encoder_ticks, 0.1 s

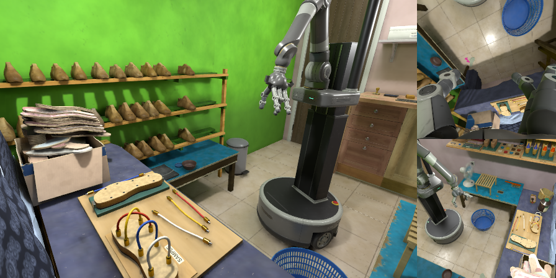R joints -11 13 11 126 -22 37 -63, 501 147 262, 19 0 -98, 9 100 2, 114, tips 0 -70 176, 30 123 159, 0 68 178, -30 123 159. Torso joints 798. Base. Camera 1189 1049 498, -35 -87 -36, -93 36 3
1922,2195,2169,3479,1799,2465,1332,114,0,-70,176,30,123,159,0,68,178,-30,123,159,798,0,0,2048

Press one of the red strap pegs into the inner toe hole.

1896,2200,2166,3487,1761,2426,1367,115,0,-70,176,30,125,157,0,68,178,-30,125,157,798,0,0,2048
